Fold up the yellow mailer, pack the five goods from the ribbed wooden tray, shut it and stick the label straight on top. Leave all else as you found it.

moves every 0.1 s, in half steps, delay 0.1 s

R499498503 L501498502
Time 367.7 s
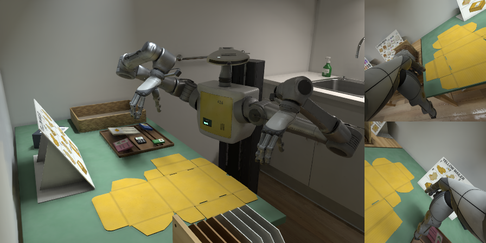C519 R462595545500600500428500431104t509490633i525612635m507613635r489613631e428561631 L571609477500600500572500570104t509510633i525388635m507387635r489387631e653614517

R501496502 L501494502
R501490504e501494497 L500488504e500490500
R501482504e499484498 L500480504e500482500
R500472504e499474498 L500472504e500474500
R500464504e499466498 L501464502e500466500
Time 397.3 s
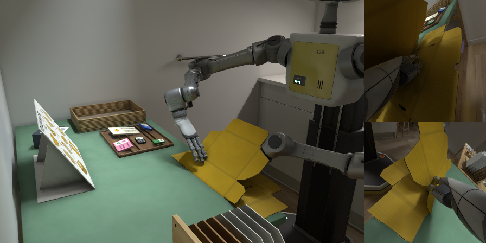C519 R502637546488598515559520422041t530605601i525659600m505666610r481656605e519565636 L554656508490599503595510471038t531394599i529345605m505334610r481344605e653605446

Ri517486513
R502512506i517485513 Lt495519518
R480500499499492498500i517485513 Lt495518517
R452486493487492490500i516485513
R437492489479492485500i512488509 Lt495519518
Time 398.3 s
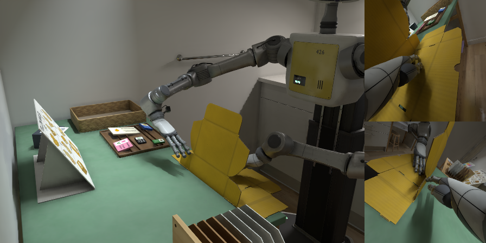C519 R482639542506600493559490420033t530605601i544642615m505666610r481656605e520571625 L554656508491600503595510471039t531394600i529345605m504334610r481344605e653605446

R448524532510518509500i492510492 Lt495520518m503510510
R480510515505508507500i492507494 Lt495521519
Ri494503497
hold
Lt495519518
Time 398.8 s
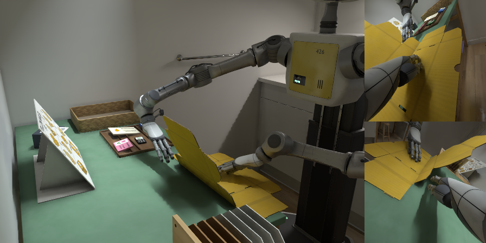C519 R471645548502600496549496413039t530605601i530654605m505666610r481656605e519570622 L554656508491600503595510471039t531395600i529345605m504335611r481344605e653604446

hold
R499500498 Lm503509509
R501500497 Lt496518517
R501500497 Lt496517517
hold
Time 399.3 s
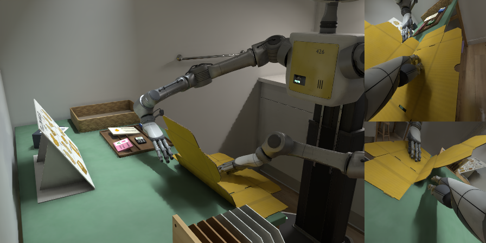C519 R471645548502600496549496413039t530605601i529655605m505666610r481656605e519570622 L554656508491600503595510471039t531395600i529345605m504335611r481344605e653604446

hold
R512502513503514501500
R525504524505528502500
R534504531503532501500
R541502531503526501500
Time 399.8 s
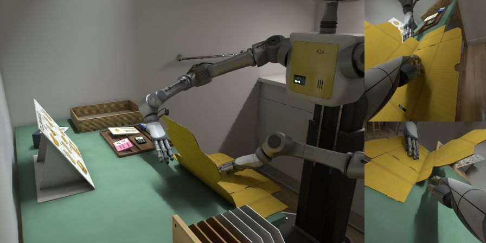C519 R474645551500600499536499407039t530605601i529655605m505666610r481656605e520571630 L554656508491600503595510471039t531395600i529345605m504334610r481344605e653604446

R545502525502506499500
R545500516500484500500
R543500511500472500500e502496510 Lm503509509
R543500506499468498500e500500500
R552500505499476498500i502500500e501500508 Lt496517516
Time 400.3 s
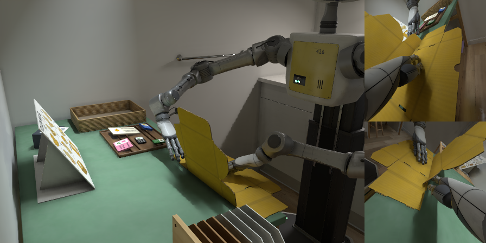C519 R486646557499600500542500409039t530605601i527655605m505666610r481656605e523570644 L554656508491600503595510471039t531395600i529345605m505334610r481344605e653604446

R564500502500486500500
R565500500 Lt495518517m504509509
R560502493 Lt495518517
R552508479501498497500
R545512467i499500500m501502498 Lt495519517
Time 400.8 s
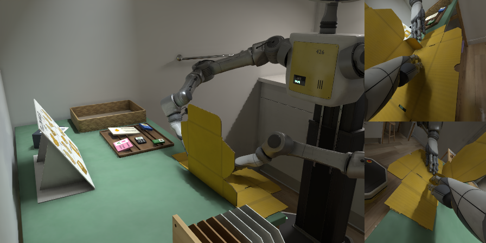C519 R501646557499600500550500413039t530605601i530655605m504664611r481656605e525569650 L554656508491600503595510471038t531394600i529345605m505334610r481344605e653604446

R541514462 Lt495520518
R537512463
R525508477m500499500r499501499
hold
hold
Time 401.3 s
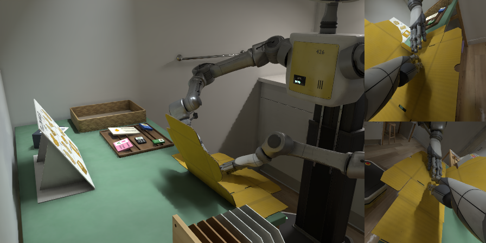C519 R510649549500600500551500414039t530605601i529655605m505665610r481656605e525573646 L554656508491600503595510471038t531394600i529345605m505335610r481344605e653604446

Lt495521518
Lm503508508
R501496502 Lt495520518
R502476514 Lt495521519
R500452528
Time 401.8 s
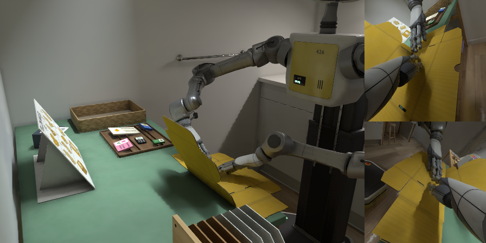C519 R510649550500600500551500414039t530605601i529655605m505665610r481656605e525573647 L554656508491600503595510471038t531394600i529345605m505335610r481344605e653604446

R499436530501500502500e496454532
R499428524505500502500e493448525
R496420512508500503500e489448509 Lt495520518
R494420502510500503500 L507524497t495519518
R496448500507500501500 L510504498495498487500
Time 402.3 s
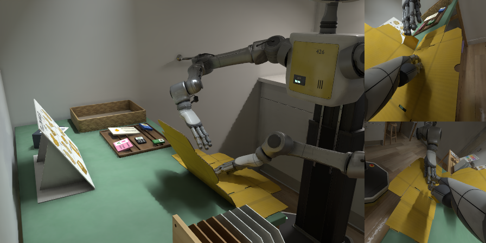C519 R509629556497600504551505414039t530605601i529655605m505665610r481657605e524561654 L554656508491600503595509471039t531395600i529345605m505335610r481344605e653604446

R499482498 L515482500
L533466495t496516514
R507496495503500501500 L553460492495506493500t497513511m500504504
R520488470511502506500 L572474497497516499500t500500499m498494495
R534484441520504511500 L584498505501522502500t503489491m497492492
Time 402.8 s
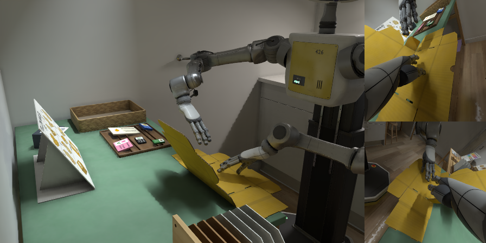C519 R509625555496600508550509414039t530605601i529655605m505665610r481657605e523557654 L562648507495600501595505469053t526413617i529345605m507343618r481344605e655601442

R539488426523504514500 L589512507503524503500t504484485
R536500429523504514500 L587516508503524503500
R524526447520502511500 L589516512503524503500t502493493e563472479
R512546465514500507500 L582512512503522503500
R504534483507500506500 L551508508503514501500
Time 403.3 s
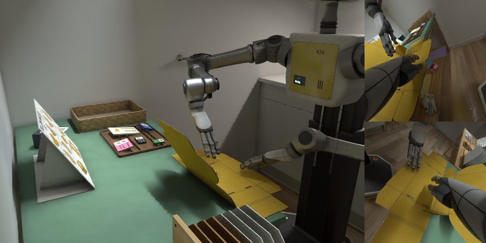C519 R517627539486595528545531417039t530605601i529655605m505665609r481657605e517559632 L585651510491600505586510449040t530396602i529345605m505335611r481344605e674595436

L517502504
hold
L501500502
hold
hold
L502500499
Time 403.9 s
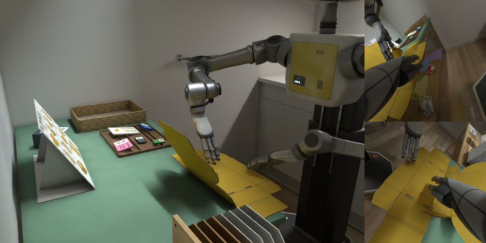C519 R517630537484594530545534417039t530605601i529655605m505665609r481657605e517561628 L589652511491599506584511446039t530395601i529345605m505335611r481344605e678592435

R501500504 L502502499
hold
hold
R503498501
hold
R501512497503500501500 L521502504501504502500
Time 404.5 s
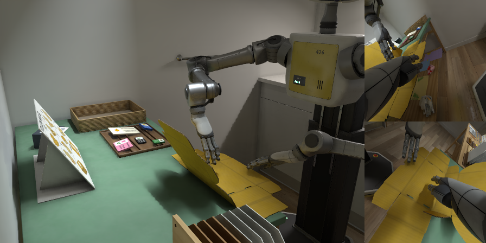C519 R517630538484594530545534417039t530605601i529655605m505665609r481657605e517561629 L589652510491599506584510446039t530395601i529345605m505335611r481344605e679592435

R503540490505500502500 L555506508501514504500
R502556488505500502500 L566520508502518506500
R502552495 L550540506504514505500
R500548506501498502500 L528554506504508505500
R494546513e506518500 L510560503
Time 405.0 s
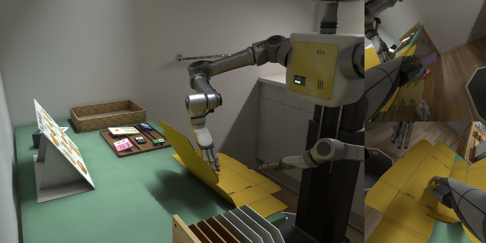C519 R517641536483593533544537418039t530605601i529655605m505665609r481657605e518567624 L601658512488599509576515437039t530395601i529345605m505335611r481344605e688590435

R494536513 L487546499503500501500
R499530509m498498503 L455520495
R501522504 L449490491
Rm498495507 L470462495
Rm499494509r501499501 L488446496
